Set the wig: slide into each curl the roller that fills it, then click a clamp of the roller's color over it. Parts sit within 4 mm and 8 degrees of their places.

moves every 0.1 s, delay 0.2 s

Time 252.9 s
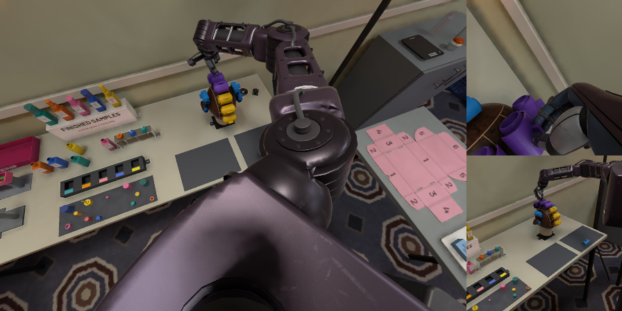C566 R482626404531595495461517591009t512529604i520550605m506550605r492536547l482535543e531564346 E449566

R500498499t500500501l500500502
R501490501501500501500r500500503l500500501
R504482503502499502500r500500502l500500501
R520480500507497505500r500500502
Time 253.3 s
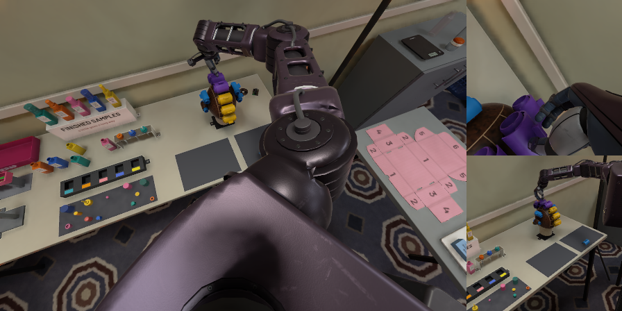C566 R482626404531595495461517591019t512523605i520555605m506555605r492534553l482533547e531564346 E449566

R537484495512495508500l500500501
R550494487514494509500r500500501l500500501
R554503480513494509500
R553509477511494508500l501500501
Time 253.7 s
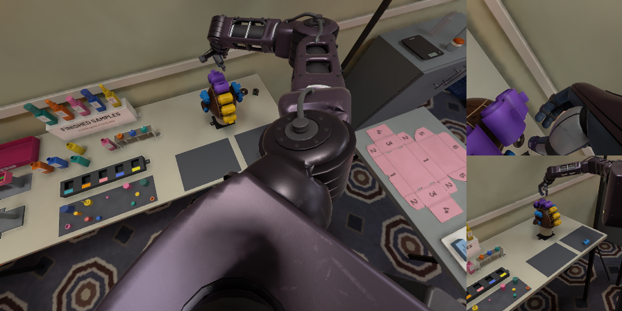C566 R492619404523597509456502590019t512524605i520555605m506555605r492534555l482533549e544560344 E449566

R551511477510494508500
R551510479508493507500
R552509480506493506500
R554507482504492505500e528483475
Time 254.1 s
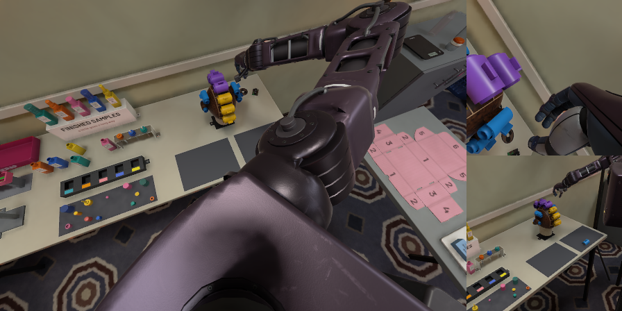C566 R513623396510596526449482584019t512524605i520555605m506555605r492534555l482533550e567550334 E449566

R554505484503492505500
R550504486501493504500
R545504487500493502500
R544506488500494500500
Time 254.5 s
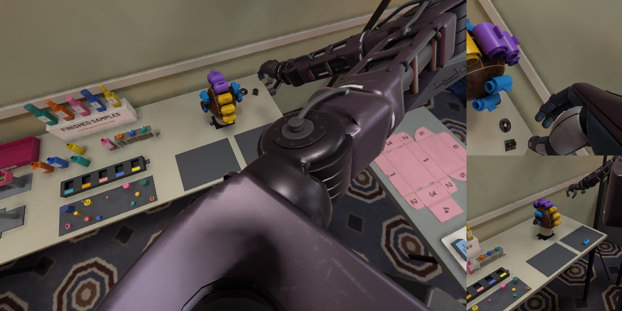C566 R538625389499595532441473576019t512524605i520555605m506555605r492534555l482533550e582543320 E449566

R546511487500495498500
R546517486499496497500
R545524486499496496500e509551459
R541530488499498495500e500549470
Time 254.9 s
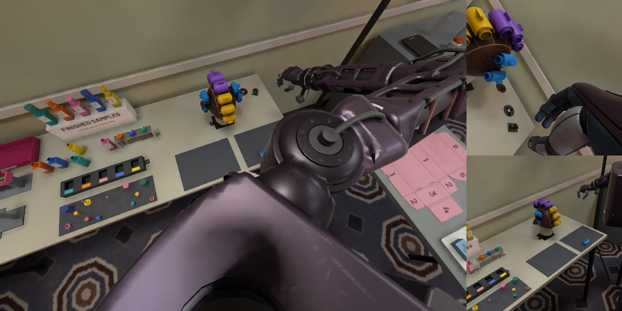C566 R555629384497595532436474572019t512524605i520555605m506555605r492534555l482533550e591552306 E449566

R536536489498500493500e494542482
R532540491497501492500
R528543493497503491500
R524547493498504491500
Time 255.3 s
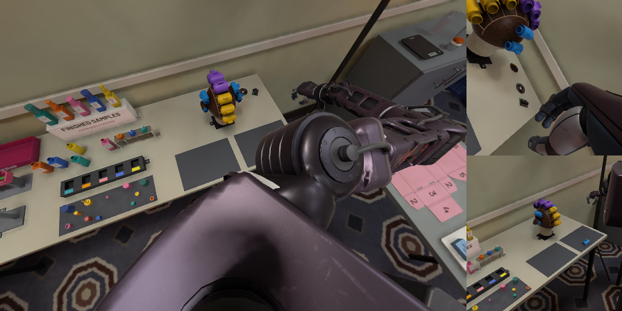C566 R574645379505596529432482571019t512524605i520555605m506555605r492534555l482533550e591575293 E449566

R518546495498505490500
R512543495497505490500e481529506
R508536496497505491500e480530504
R504529496497505494500e481527502
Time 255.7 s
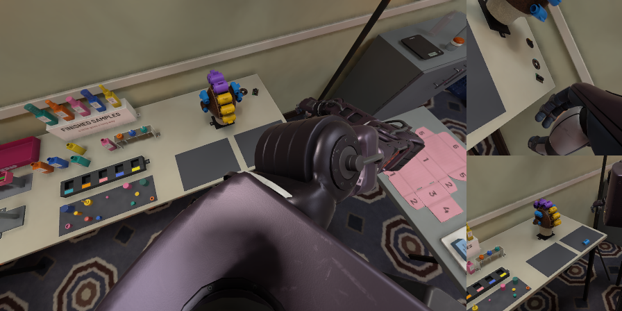C566 R582662377518595525435492575019t512524605i520555605m506555605r492534555l482533550e586584294 E449566

R502518498498503496500e486517503
R500510499499501497500e491509503
R499504499e496504502
Re498501501
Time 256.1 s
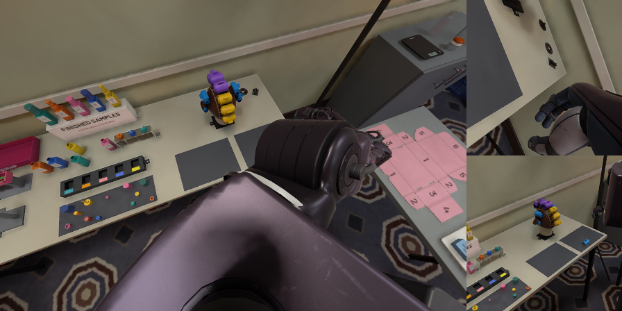C566 R585673375526594521439500579019t512524605i520555605m506555605r492534555l482533550e579594295 E449566

hold
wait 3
R498498501
hold
R498499501
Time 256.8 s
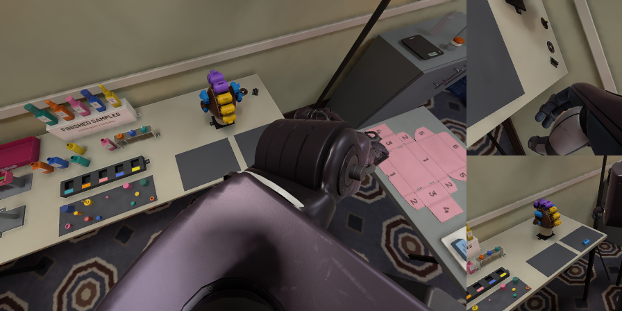C566 R585674375527594521439500579019t512524605i520555605m506555605r492534555l482533550e578595295 E449566

R498499500
hold
hold
B502503498
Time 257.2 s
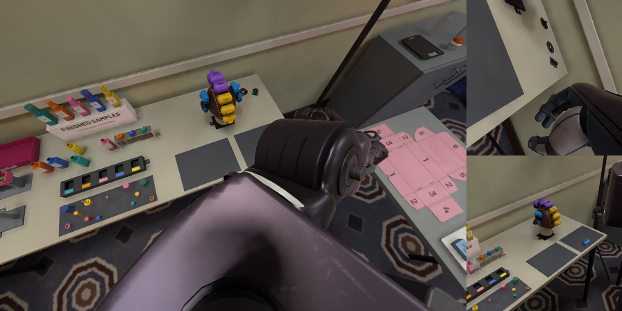C566 R585674376527594521439500579019t512524605i520555605m506555605r492534555l482533550e578595295 E449566

B508509493
B517519486
B525529478
B532537473
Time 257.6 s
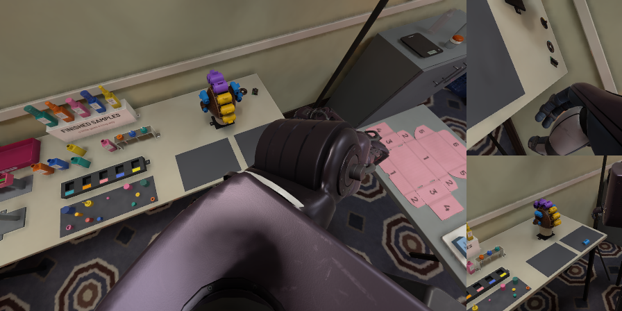C566 R584674376527594521439500579019t512524605i520555605m506555605r492534555l482533550e576594295 E449566

B538543468
R497498499500501500500 B541546465
B544549463
B544549463
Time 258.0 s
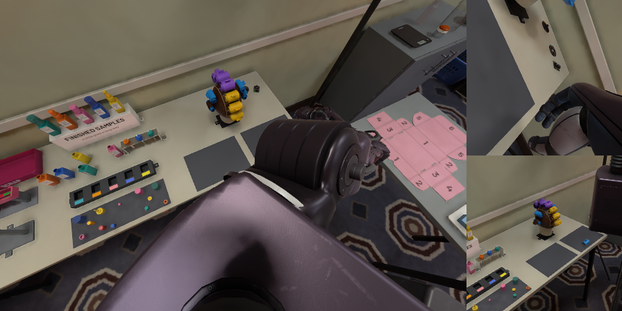C566 R584673376527594521439500579019t512524605i520555605m506555605r492534555l482533550e581594297 E449566

B542547464
B538542468
B533537472
B526530477
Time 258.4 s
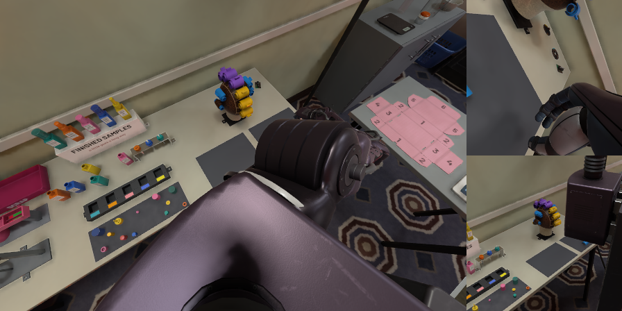C566 R585673376527594521439500579019t512524605i520555605m506555605r492534555l482533550e580594296 E449566

B518521484
B510511492
hold
hold
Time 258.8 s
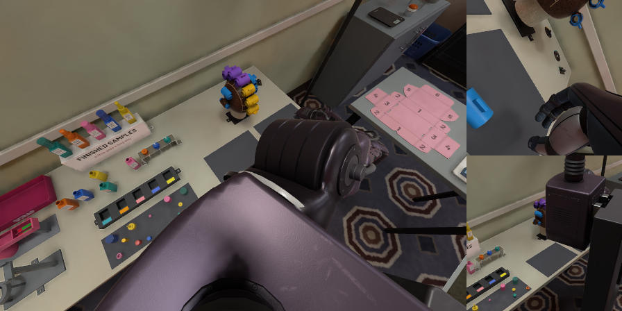C566 R585673376527594521439500579019t512524605i520555605m506555605r492534555l482533550e581594296 E449566

hold
hold
hold
R497499499
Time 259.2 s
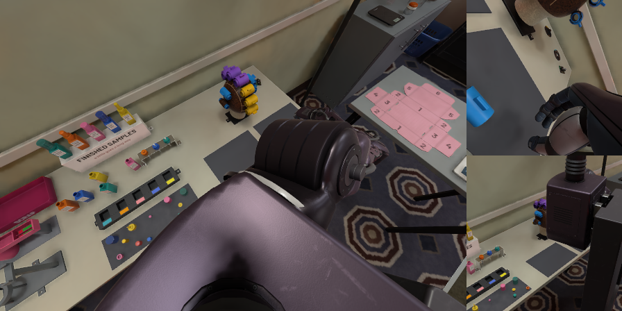C566 R584674376527594521439500579019t512524605i520555605m506555605r492534555l482533550e578594295 E449566

hold
hold
hold
hold
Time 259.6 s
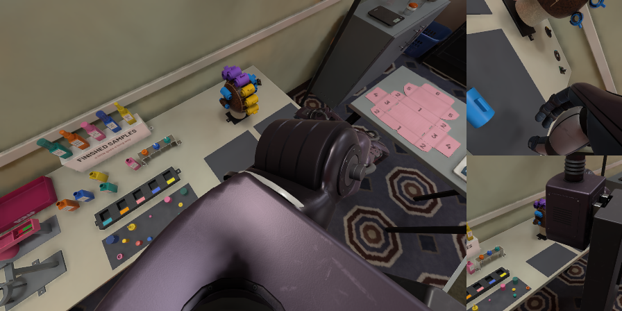C566 R585674376527594521439500579019t512524605i520555605m506555605r492534555l482533550e579594295 E449566

R500490494500497499500
R502481487500493497500
R502469478499489495500
R500462472498485493500
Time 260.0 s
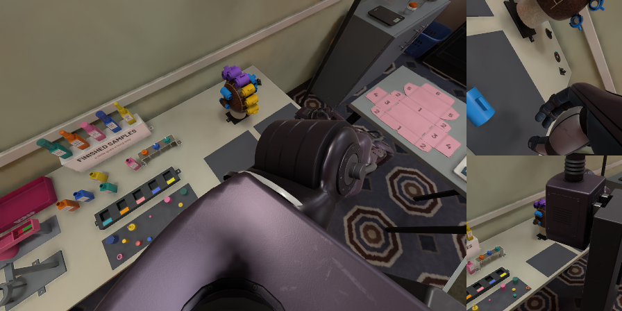C566 R586670373528594522436501576019t512524605i520555605m506555605r492534555l482533550e582591292 E449566

R497461470497483491500e527456481
R493465471496483490500e521457485
R489471472496484489500e516461490
R488476473496484489500
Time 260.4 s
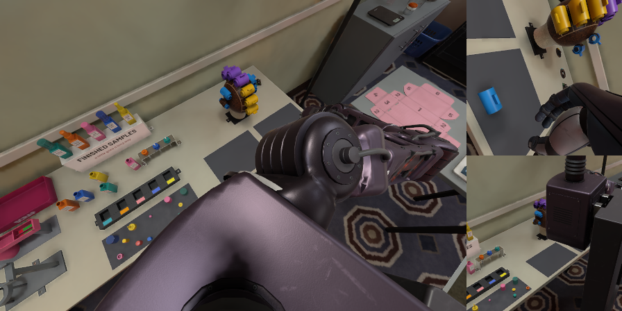C566 R585657364533591525423511562019t512524605i520555605m506555605r492534555l482533550e591578286 E449566

R488480474495484490500
R489482473495483490500
R490485473495483490500e505467499
R490487472495483491500e503465505
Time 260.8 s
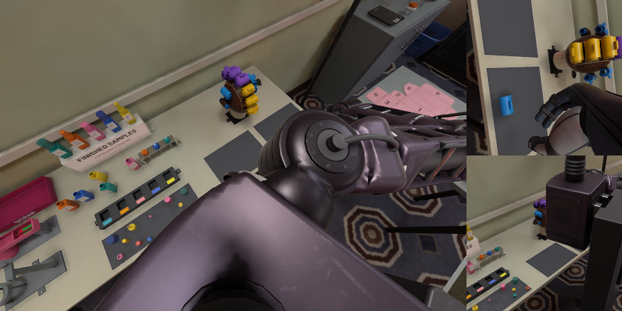C566 R582647352540587528413527542019t512524605i520555605m506555605r492534555l482533550e597562282 E449566

R490489472495482492500e502467506
R492490472494482492500e499466509
R494491471494482493500e498468508
R495491471494482494500e497473506
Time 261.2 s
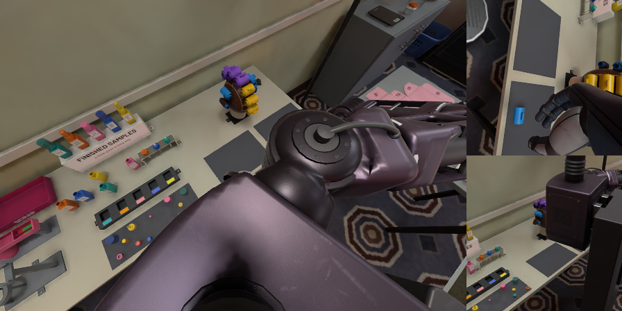C566 R579641341544584533410540517019t512524605i520555605m506555605r492534555l482533550e599549281 E449566

R496492470494482494500e497474504
R497491469494482494500e495473507
R499491470494482495500e494473507
R500491470494481496500e492473510
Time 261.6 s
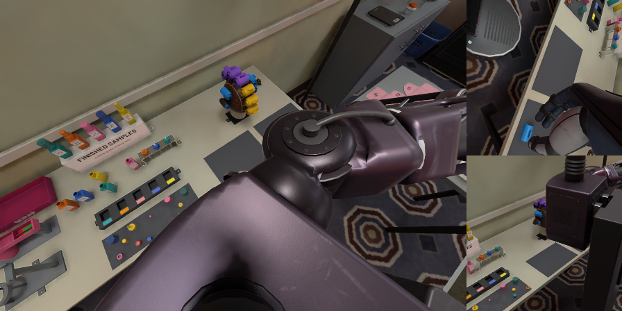C566 R577638329542583537413549490019t512524605i520555605m506555605r492534555l482533550e598537283 E449566

R501490470494481496500e490472513
R502489469493481496500
R503488470493482497500
R504488470493483498500
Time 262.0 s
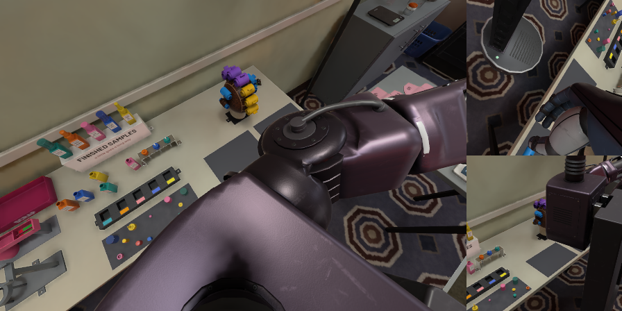C566 R578634316537583541423552463019t512524605i520555605m506555605r492534555l482533550e595526286 E449566

R504488473493483498500
R505488476493484498500
R506487478493485499500e459488564
R508485478491485500500
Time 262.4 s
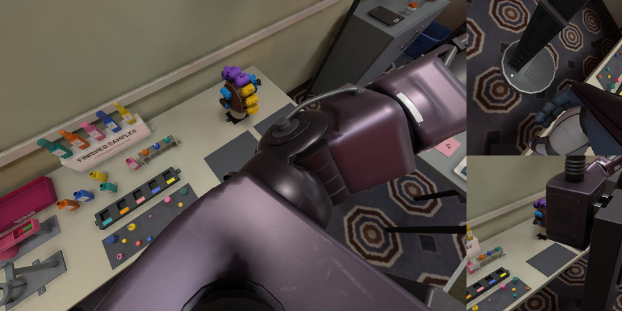C566 R580629305529587541437549440019t512524605i520555605m506555605r492534555l482533550e587514296 E449566

R510483478489485502500
R513480479488484503500
R515478481488484503500
R515477484487485503500
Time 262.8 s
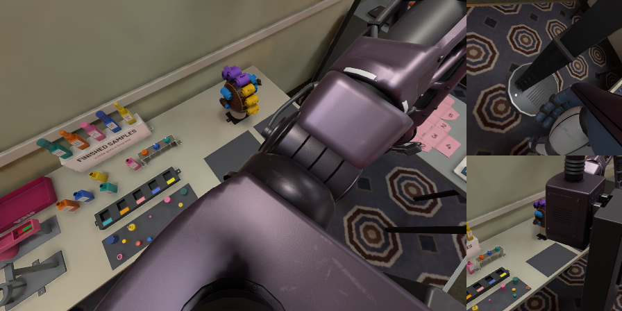C566 R584622295519592535452539422019t512524605i520555605m506555605r492534555l482533550e572511318 E449566

R515477488486486504500
R514476490486486504500
R513477491486487504500
R513478492487487503500
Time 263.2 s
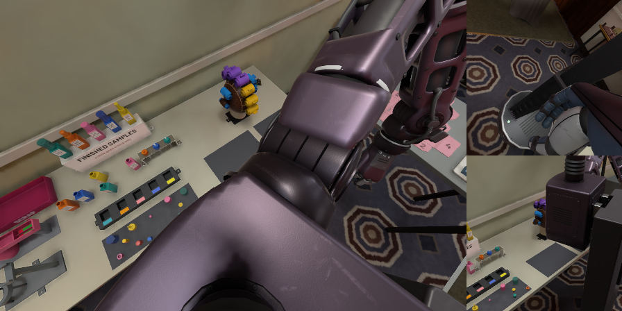C566 R590613289507598519469521407019t512524605i520555605m506555605r492534555l482533550e561513329 E449566

R511482494489489503500e486511513
R507487496492493502500e489511511
R503492498495496501500e493508507
R500497499e498504503
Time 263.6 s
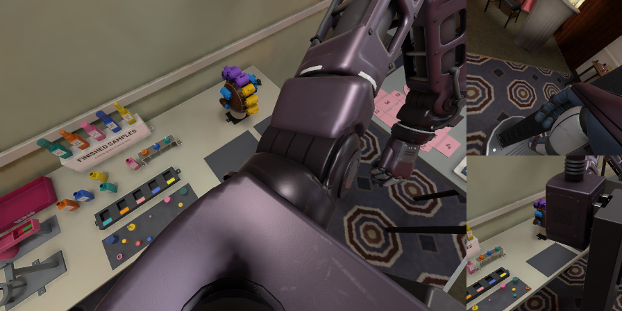C566 R596605286500600503484503401019t512524605i520555605m506555605r492534555l482533550e554517335 E449566

hold
hold
hold
hold
hold
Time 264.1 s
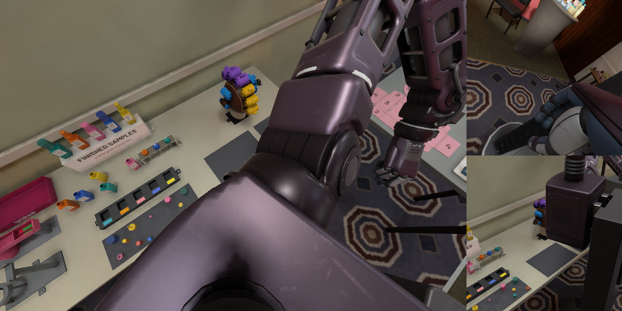C566 R596604285500600500487500401019t512524605i520555605m506555605r492534555l482533550e552519337 E449566

R499500499
hold
hold
R498500499
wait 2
B499499505
B497498515
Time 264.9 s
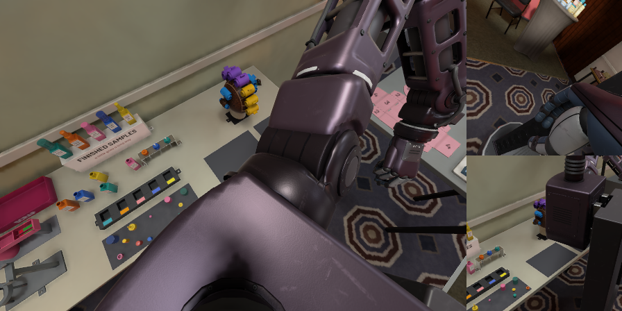C566 R596604285500600500487500401019t512524605i520555605m506555605r492534555l482533550e552519337 E449566

B494496527
B491495539
B489493549
B488492558
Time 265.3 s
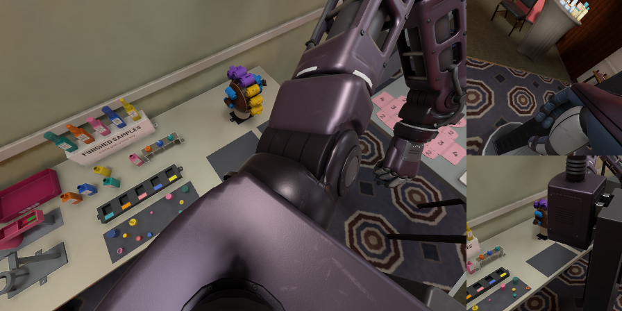C566 R596604285500600500487500401019t512524605i520555605m506555605r492534555l482533550e554519336 E449566

B486491566
B485490573
B484489577
B483488580
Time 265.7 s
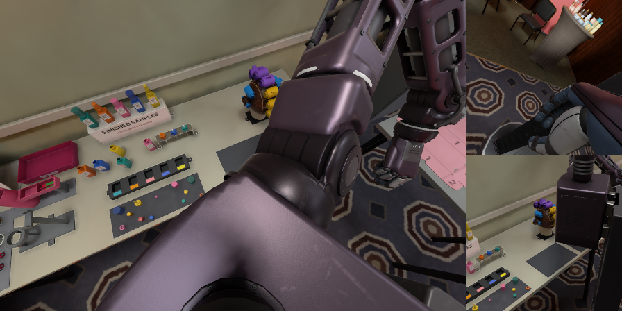C566 R596604285500600500487500401019t512524605i520555605m506555605r492534555l482533550e552519337 E449566

B483489580
B483489580
B484489578
B485489573
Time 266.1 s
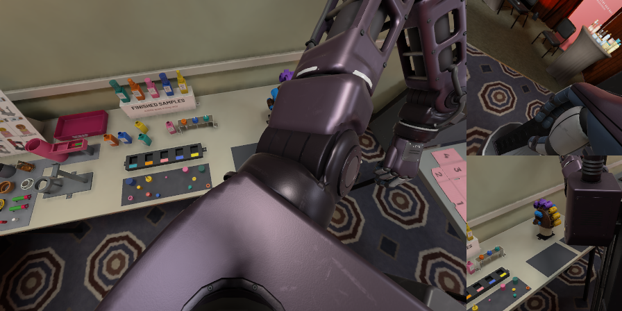C566 R596604285500600500487500401019t512524605i520555605m506555605r492534555l482533550e552519337 E449566

B486490566
B488492558
B490494550
B492495539
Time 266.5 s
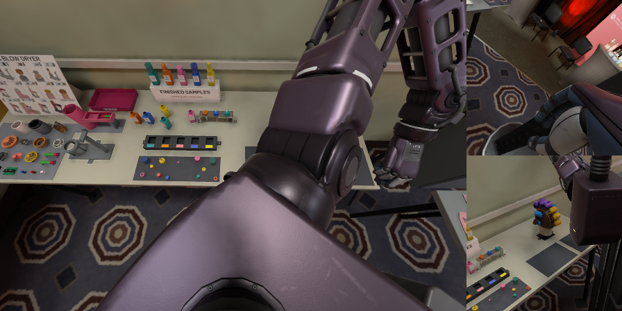C566 R596604285500600500487500401019t512524605i520555605m506555605r492534555l482533550e554519336 E449566

B494496528
B496498516
hold
hold
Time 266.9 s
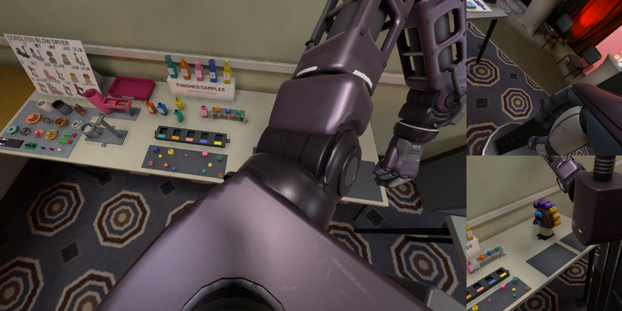C566 R596604285500600500487500401019t512524605i520555605m506555605r492534555l482533550e553519337 E449566

hold
hold
hold
R499509501500505500500
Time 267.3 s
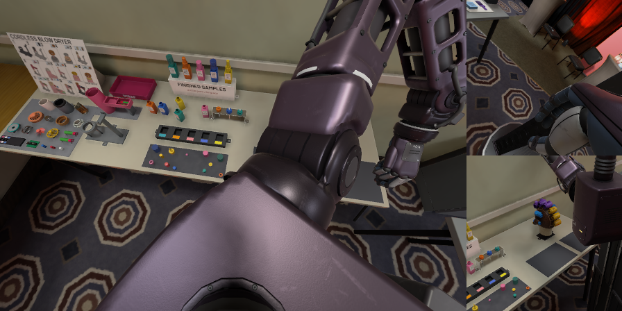C566 R596604285500600500487500401019t512524605i520555605m506555605r492534555l482533550e552519337 E449566

R499520501500510500500e510522504
R500530503501515500500
R501535506501518499500
R501538507501520499500
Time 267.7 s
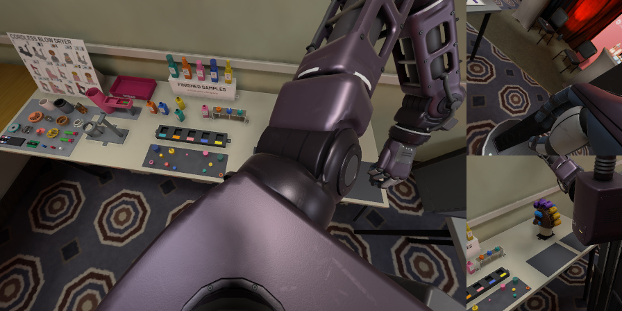C566 R596612286500600500474500403019t512524605i520555605m506555605r492534555l482533550e556526338 E449566

R501539507501520500500
R501538507501519500500
R501539508501519499500
R500539508500520499500
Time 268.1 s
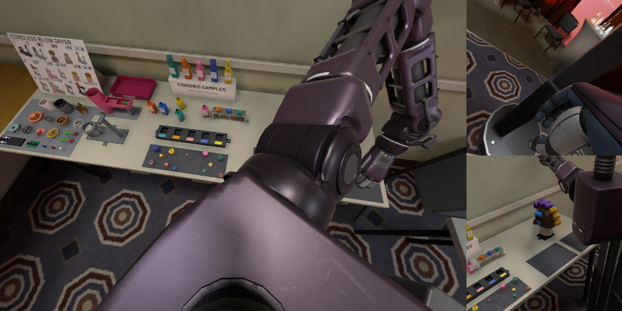C566 R597628289500600501448501415019t512524605i520555605m506555605r492534555l482533550e565539335 E449566

R500539508500520499500
R500538508501520499500
R500538508501520499500
R501538508501519499500
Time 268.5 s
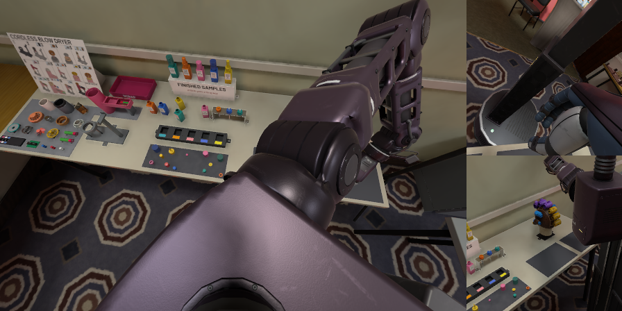C566 R598643292501600500428501430019t512524605i520555605m506555605r492534555l482533550e571548331 E449566

R501537508501519500500
R501537508500520500500
R501535508500519500500
R502533508500518500500
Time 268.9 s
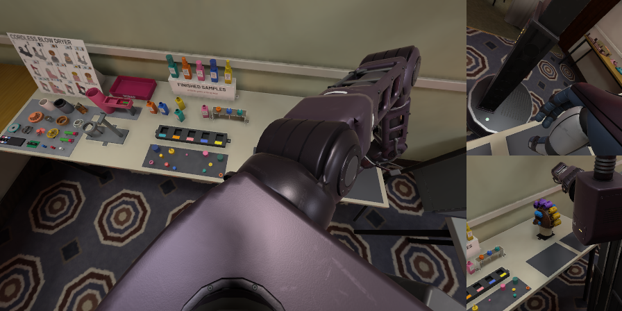C566 R599661296501600500410501457019t512524605i520555605m506555605r492534555l482533550e579565321 E449566

R503528507500517501500
R502520505501513501500
R501512504501508500500
R500505502
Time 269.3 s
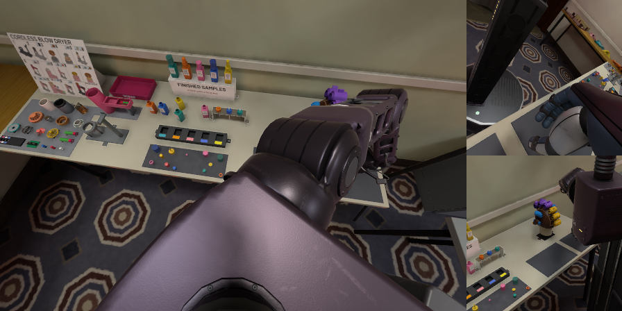C566 R600672299500600499403499477019t512524605i520555605m506555605r492534555l482533550e581576313 E449566

hold
hold
hold
hold
hold
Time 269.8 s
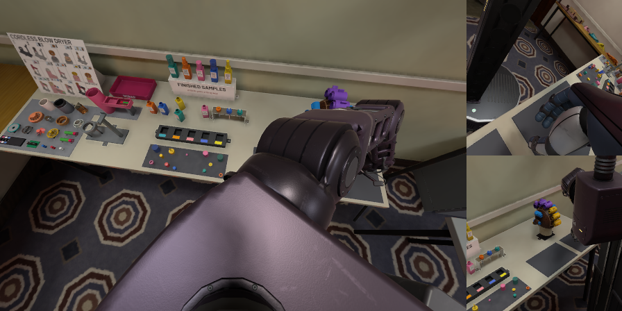C566 R601674300500600500402500482019t512524605i520555605m506555605r492534555l482533550e581580309 E449566

B496498500
B486492500
B474484501
B470481501
B475485501
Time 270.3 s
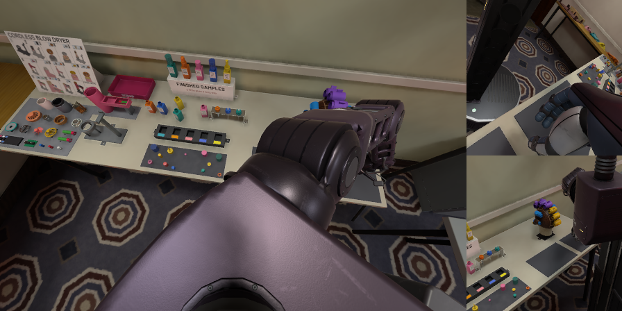C566 R602674300501600500402500482019t512524605i520555605m506555605r492534555l482533550e582580309 E449566

hold
R493497500
hold
hold
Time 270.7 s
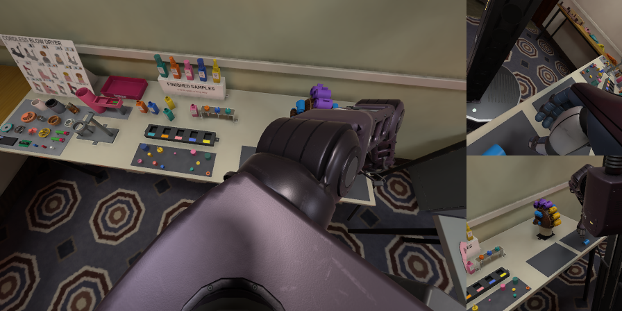C566 R599675300499600500402499482019t512524605i520555605m506555605r492534555l482533550e578580310 E449566

hold
hold
hold
hold
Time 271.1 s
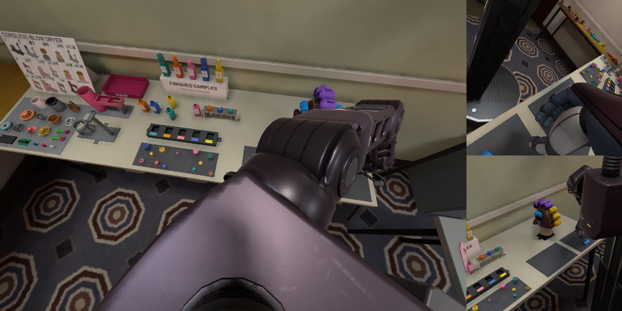C566 R601674300500600500402500482019t512524605i520555605m506555605r492534555l482533550e581580309 E449566

hold
hold
R499500499500501500500
R498501497502504498500
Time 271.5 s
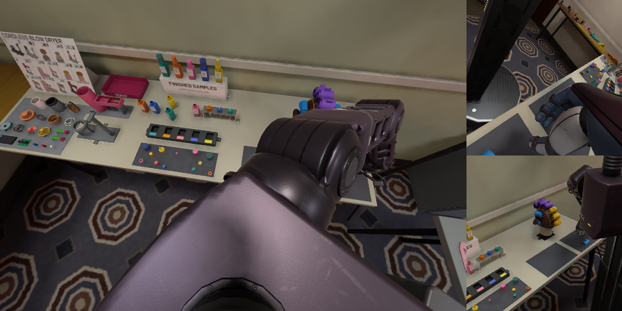C566 R601674300500600500402500482019t512524605i520555605m506555605r492534555l482533550e581580309 E449566

R497502495504509497500
R497502495505513496500
R498504494506516495500
R498504495506517494500
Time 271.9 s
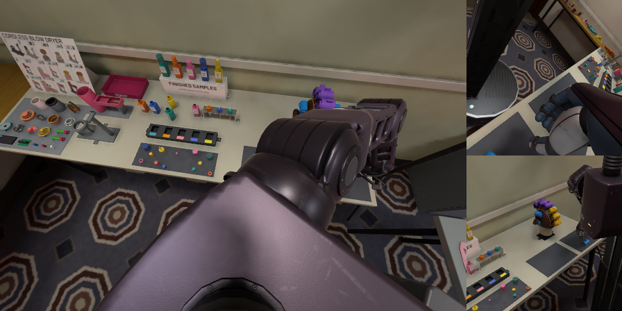C566 R600675299503600503401503490019t512524605i520555605m506555605r492534555l482533550e582579309 E449566

R499504496506518495500
R500504497506518495500
R500504497506518496500
R500504498505518496500
